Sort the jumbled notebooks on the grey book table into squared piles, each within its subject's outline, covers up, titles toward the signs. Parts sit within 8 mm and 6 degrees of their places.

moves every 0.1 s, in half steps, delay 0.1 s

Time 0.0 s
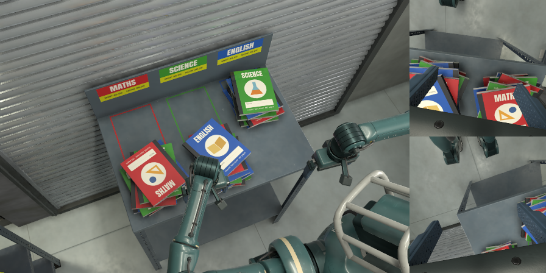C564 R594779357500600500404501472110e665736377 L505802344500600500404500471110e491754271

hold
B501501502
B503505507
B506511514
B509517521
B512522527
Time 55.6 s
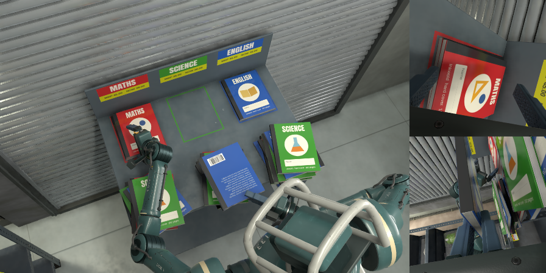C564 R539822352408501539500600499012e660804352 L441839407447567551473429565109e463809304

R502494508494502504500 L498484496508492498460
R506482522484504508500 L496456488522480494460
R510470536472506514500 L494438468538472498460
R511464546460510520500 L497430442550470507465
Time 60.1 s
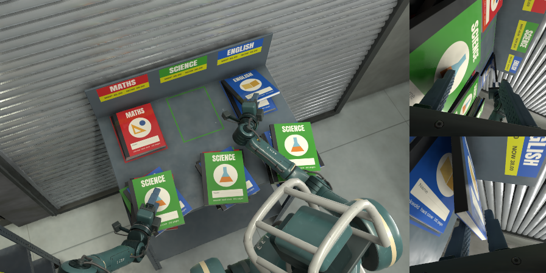C564 R554829451530532590481410539024e596818355 L467827350525539589510408538064e433739272

R498494504496500498510 L521506446e500498478
R500500500496500498500 L519506452e500498480
R500508498494500498516 L514506462e500498488
R502518496492500496500 L508496474e504486494
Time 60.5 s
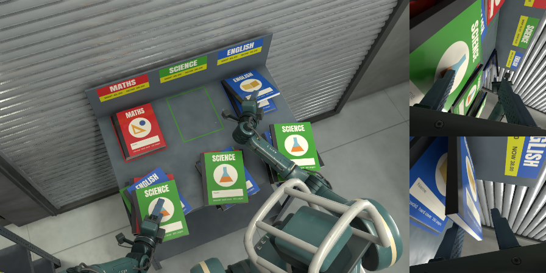C564 R554828452530534589480411541038e596818355 L470827340525539589510408537064e433738268

R500518496490500494520 L502484476500498500493e506478492
R500524498484500492500 L499482448512482500500e498506464
R500522502480500492519 L497488408526466500479e489548432
R498520500484500494500 L495504384534456500500e489598404
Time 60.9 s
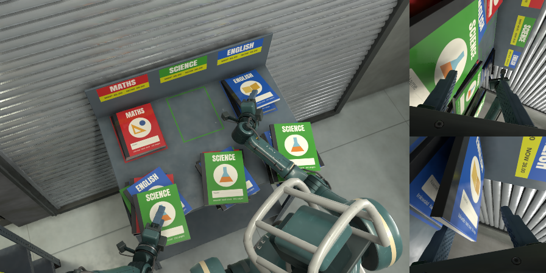C564 R555833451532540586476415548067e594817355 L471825333520536591509407535057e433737264

R496514502492500496520 L495518386534454500481
R498508504496500498500 L495534414530456500500
R500498504498500500520 L497546450528462500500
R502498498496500498500 L498550480522470500500e565624395
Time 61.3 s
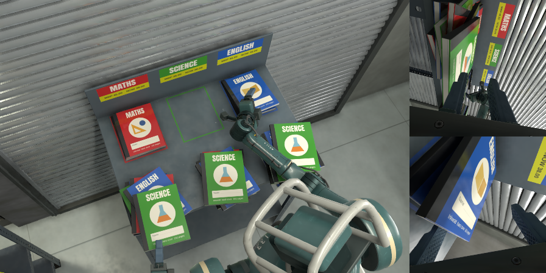C564 R554836452533545583473420554096e592816357 L470828311489514598501401514030e434760240

R506500488492500496500 L498548504516480500500
R508502482492500496500 L494534528508488500500
R510504480492500496500 L490516542502496498470
R502504496 L490502542
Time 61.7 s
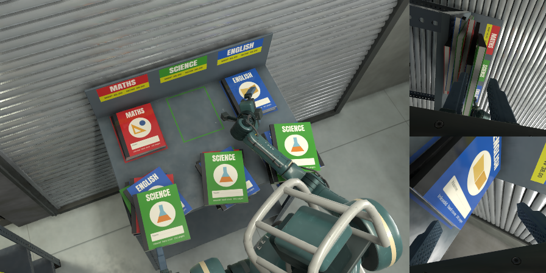C564 R555836450534548581472423558110e593816356 L469838311472501596500400501030e446783223

R490502522 L492500528500500500500
R488500528 L494502514
hold
R498500502 L500494500
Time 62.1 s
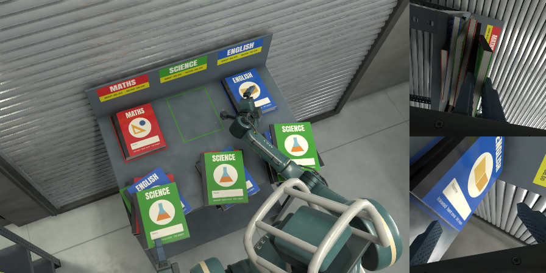C564 R554836452535550580471425559110e591814358 L468838317472501596500400501012e447786224

L502482500
L500462504
L496440512
L494428520
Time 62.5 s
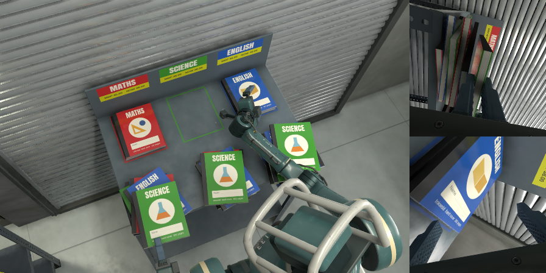C564 R554836452535550580471425559110e590814358 L468835317472502596500400502012e445782225

L494430524
L496448520
L498476508
hold
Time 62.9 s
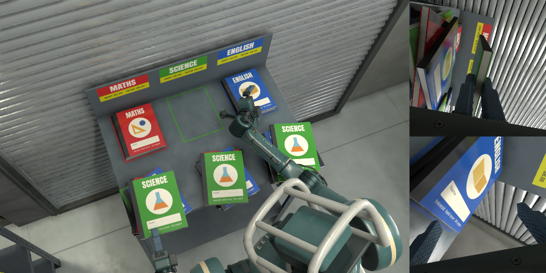C564 R554836452535550580471425559110e590814358 L466821322472502596500400502012e439771232

hold
hold
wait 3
R502502500
hold
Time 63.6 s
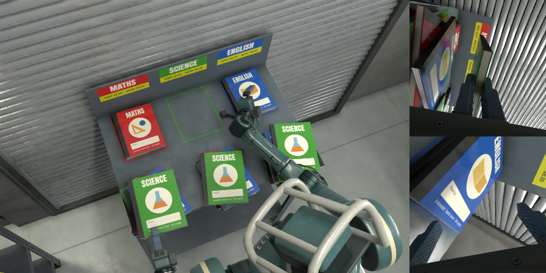C564 R554836452535550580471425559110e590814358 L466820322472501596500400501012e438771232

R500500500
hold
R500496498498498500460 L502498504504500500500
R502488496496494498460 L506494520506496498500
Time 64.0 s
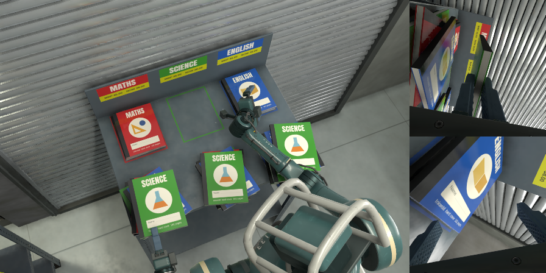C564 R554836452535550580471425560110e590814358 L466820322472501596500400501012e438771232

R504478492494488494460 L512490538506492494500
R508470488494482490467 L519486556506490492500
R512464482494474486500e548516501 L523486568506490492500
R518464476496464478500 L527486582508492490500
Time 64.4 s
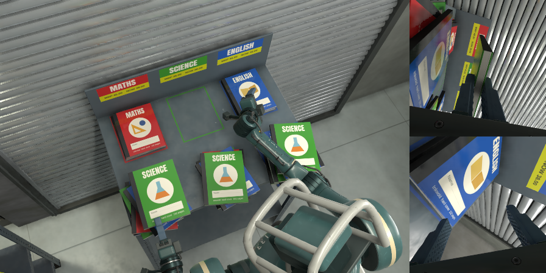C564 R555831450529551581460429559077e594816357 L469819331466499594496400498012e444783227

R524466470500456470500 L529488594508494490500
R528468464504450462500 L533492602504496490500e555616569
R530466456509446454500 L537496610502496492500
R535468452513442446500 L539500618498498494500
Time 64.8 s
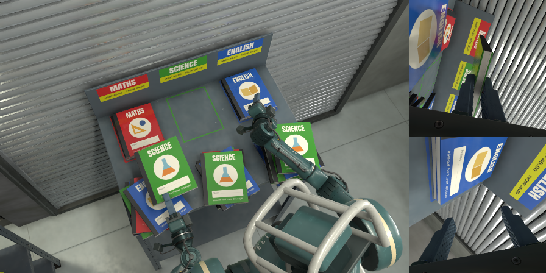C564 R561824443512545588427443539066e612820356 L475817352461499592489401494012e457810235

R539470448515440442500e636476496 L541502624494498494500
R541472444519440436500e642456496 L543504626488498494500
R541476442521440432500e638438494 L543508624482500496500
R541480440525440428500e632422490 L541512626478502498500
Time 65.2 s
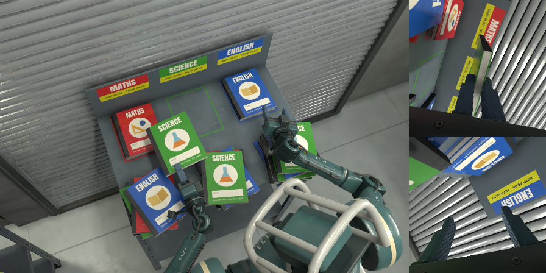C564 R569817431489534593402481495066e640816354 L484818379459508591484401501012e469826260

R541482440527442428500e622408485 L539514622476502498500
R541488440531444424500e610398481 L539516618474502498500
R539494442533444422500 L537516610474502500500
R537500444535444422500 L533520600474504500500
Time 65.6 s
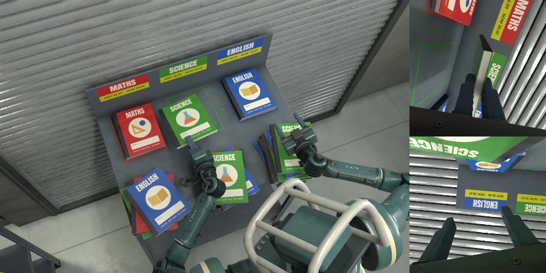C564 R577815418466528590418538457066e666797351 L492821405460526588483404520012e479827289

R537504446535444424500 L527522588476504498500
R533508452535446428500 L519526572480502498500
R528510456535448430500 L513526556484502498500
R522514462533452438500 L508518530
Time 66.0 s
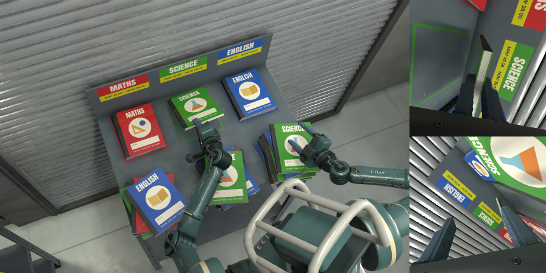C564 R585816406447530579474583450066e681775344 L497826422462541583482409537012e487820309

R518520468531454444500
R512522480527460454500
R506522490520468466500
R502514498510482482500
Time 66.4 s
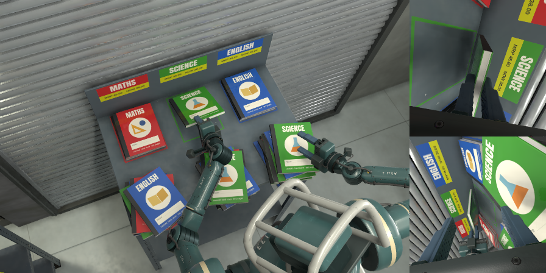C564 R588820400436537567522593469066e684763341 L498828425463543582482410539012e489818312

hold
R500500500
hold
R498504502 L500502502500500500500
R488516512 L496518506
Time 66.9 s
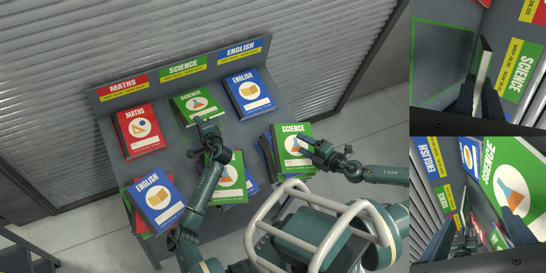C564 R588821400434539565528592473066e684762340 L498828425463543582482410539012e489818312

R482526520 L494530510500502502500
R488526514 L496528508
R498520502 L498516504500500500512
R506512486 L500504500
